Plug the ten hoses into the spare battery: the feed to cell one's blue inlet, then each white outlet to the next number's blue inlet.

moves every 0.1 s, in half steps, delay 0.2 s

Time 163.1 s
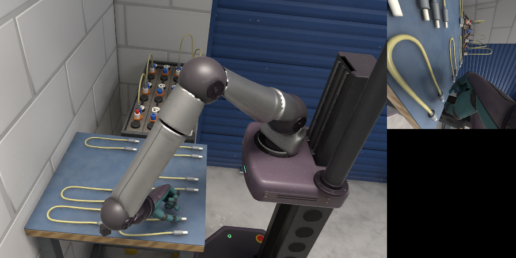C538 R500690395574567506492500600012t515528624i515566625m507543574r490541566l479539559e508582397

R503522502
R503520502
R502514501
hold
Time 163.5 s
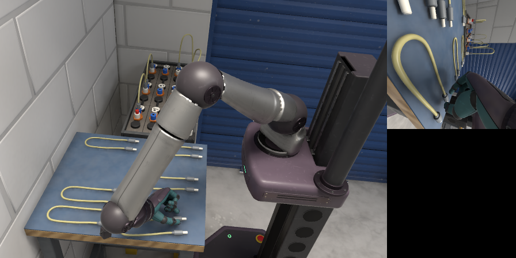C538 R500693395574567506492500600012t515528624i515566625m507543574r490541566l479539559e507585396

R502502501
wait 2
Rt500505500i500496500
hold
Ri500495500
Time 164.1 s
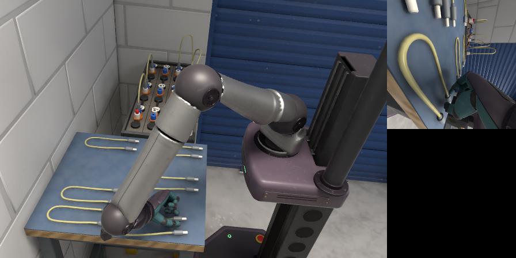C538 R500695395574567506492500600012t515528624i515566625m507543574r490541566l479539559e506586395

Rt500504500i500495500
Rt500504500i500495500
Rt500502500i500499500
Rt501505498i501494498
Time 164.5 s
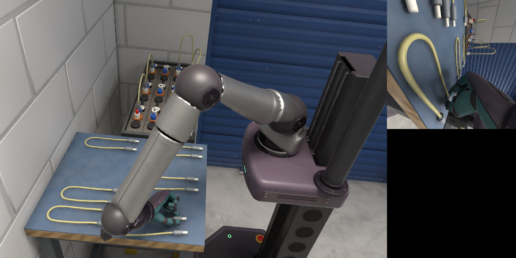C538 R500695395574567506492500600004t515533624i515561626m507543574r490541566l479539559e506586395

Rt501510496i502488495m500500497r500500497l500500498
Rt502515495i503484494l501500497
Rm500500497r500500497
Ri502487495m500500497r500500497l501501498
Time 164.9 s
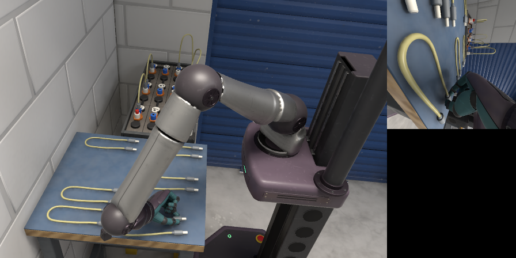C538 R500695395574567506492500600002t515534624i516558625m507543572r490541564l478539558e506586395

Rm500500497l501501498
Rm500500497r500500497l500500498
Rm500500497r500500497l500500498
hold
Rm500500497r500501497l500501498
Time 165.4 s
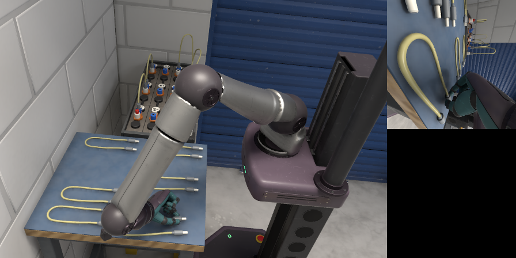C538 R500695394574567506492500600001t515534624i516558625m507544568r490541561l479540555e506586395

hold
hold
R504488498502502504500t502517494i503484494m500501498r499501499l500501499
R506474495506504509500t502518494i503483494
R509452492508506516500r499501499
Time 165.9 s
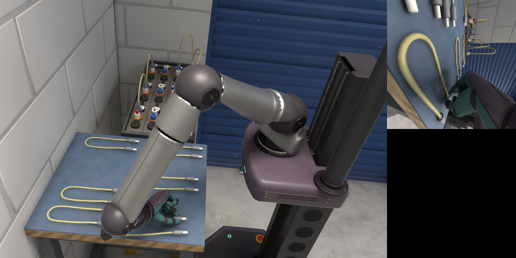C538 R500695395574567506492500600002t515534624i516558625m507544565r490541557l479541552e506586395

R510432493513508522500i503483493r500501499
R508416499514510528500e548430506
R506404505516512532500
R500392517517514540500
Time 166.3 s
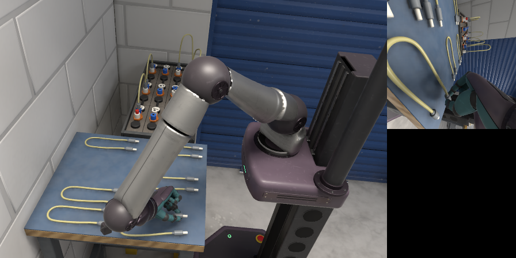C538 R501690393570571506495496600002t515535624i516558625m507545563r490542556l478542551e510581395

R495378529519514547500
R490364543521516556500
R486356555523516563500
R482356567520518566500
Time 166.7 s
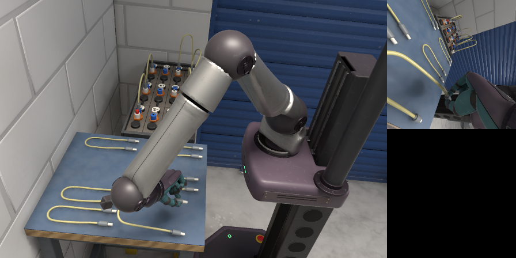C538 R500672396552585509505486599002t515535624i517558625m507545563r490543556l478542551e520568397

R481362578520516566500
R480374593519516562500
R482386607517516558500t503518493
R483402622513516552500
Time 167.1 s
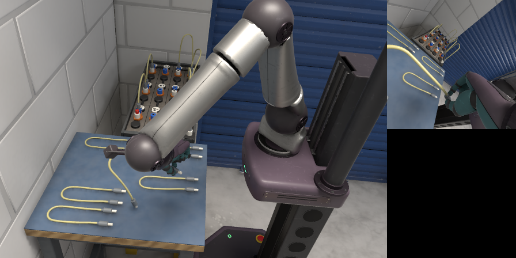C538 R495652406522596516519480596002t515535624i517558625m507545563r490543556l478542551e537552405

R483414638511514548500
R485428652509514544500
R487438663508512539500
R489452670506512535500
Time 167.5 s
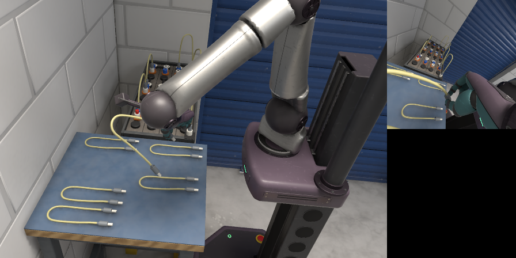C538 R491637424497598522533481593001t515535624i517558625m507545563r490543556l478542551e551543417

R491462674504510531500
R493472675502508527500
R493480678500508523500
R495488679500508520500
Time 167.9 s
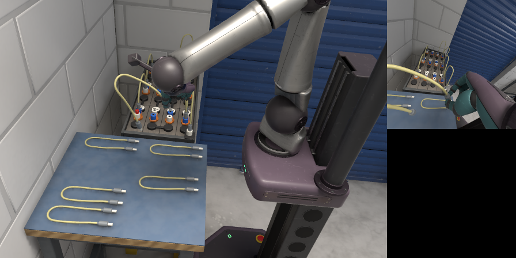C538 R488629449480595525541485590001t515535624i517558625m507545563r490543556l478542551e561539428

R496494680500508517500
R498498679500508517500t504517494
R499500680501508516500
R502504680501508516500
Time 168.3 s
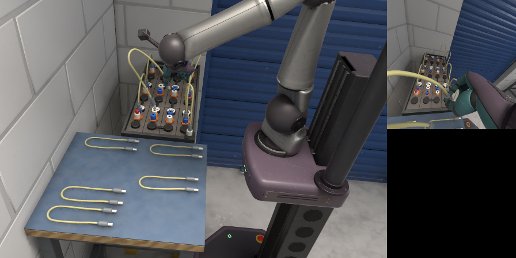C538 R487627476472593525547490588001t515535624i517558625m507545563r490543556l478542551e566538433

R502508680502508517500
R504512681504508515500
R506516680504508515500
R506520680502508514500
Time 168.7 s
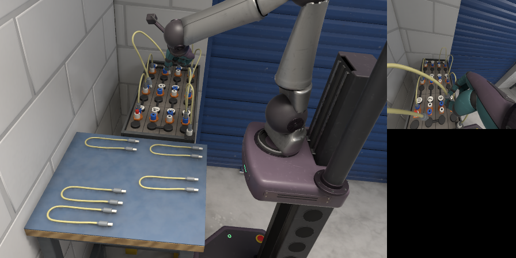C538 R486628500466590526551494586002t516535624i517558625m507545563r490543556l478542551e562539433

R508524679502508514500
R509526680503508512500
R510530678503508512500
R513532678503508512500e410546592
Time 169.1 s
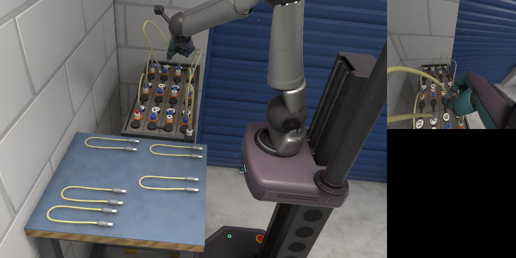C538 R487631530460587529555498583002t516535624i517558625m507545563r490543556l478542551e549541436

R514538676503510512500e422550609
R516542675504510511500e434556620
R517548673504510511500
R516556670503508510500
